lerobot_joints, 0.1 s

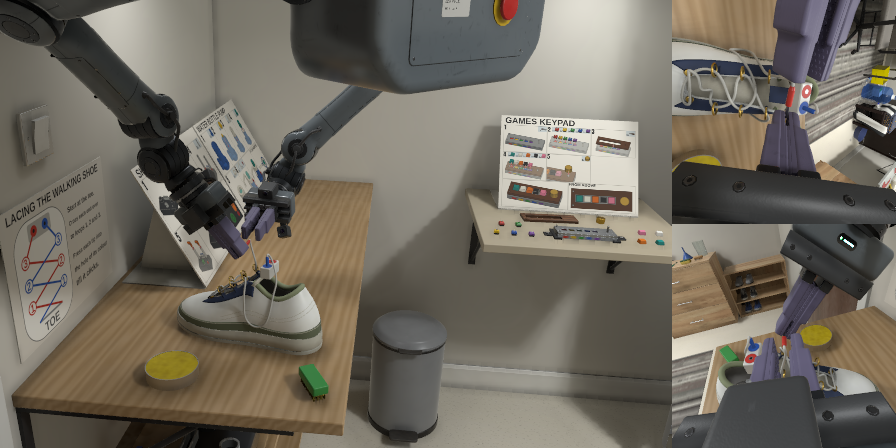R joints 60 21 -114 59 -24 69 21, 375 -13 197, -54 82 -21, 84 55 1, 16. L joints 80 21 -128 88 -35 28 -82, 344 42 184, -47 -41 -78, -72 -33 60, 2. Torso joints 644. Base. Camera -542 642 648, 68 -64 -36, -68 -73 3
{"right_j1.pos": 59.6, "right_j2.pos": 21.0, "right_j3.pos": -114.0, "right_j4.pos": 59.1, "right_j5.pos": -24.5, "right_j6.pos": 68.5, "right_j7.pos": 21.4, "right_grip.pos": 17, "left_j1.pos": 80.1, "left_j2.pos": 20.7, "left_j3.pos": -127.6, "left_j4.pos": 88.0, "left_j5.pos": -35.4, "left_j6.pos": 28.3, "left_j7.pos": -82.0, "left_grip.pos": 2, "t1.pos": 644.4, "forward.pos": 0.0, "left.pos": 0.0, "turn_left.pos": 0.0}

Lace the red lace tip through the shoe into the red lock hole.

{"right_j1.pos": 59.2, "right_j2.pos": 21.1, "right_j3.pos": -113.6, "right_j4.pos": 59.5, "right_j5.pos": -24.5, "right_j6.pos": 68.0, "right_j7.pos": 21.7, "right_grip.pos": 17, "left_j1.pos": 80.1, "left_j2.pos": 20.7, "left_j3.pos": -127.6, "left_j4.pos": 88.0, "left_j5.pos": -35.4, "left_j6.pos": 28.3, "left_j7.pos": -82.0, "left_grip.pos": 1, "t1.pos": 644.4, "forward.pos": -0.1, "left.pos": -0.2, "turn_left.pos": 0.0}
